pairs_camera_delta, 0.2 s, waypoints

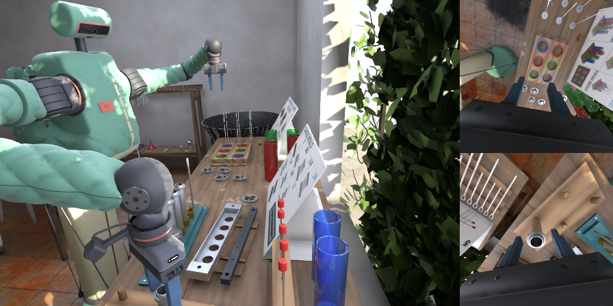R -115 246 479, 7 94 32, -69 -19 70, 58. L -69 -343 1438, 7 94 32, 99 -3 -12, 46. Camera 510, -7 -94 -32

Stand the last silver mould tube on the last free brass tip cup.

R: position x=+0 y=+0 z=-1 grip=-35 | L: position x=+0 y=+0 z=+0 rotation rx=-0.1 ry=+0.0 rz=+0.0
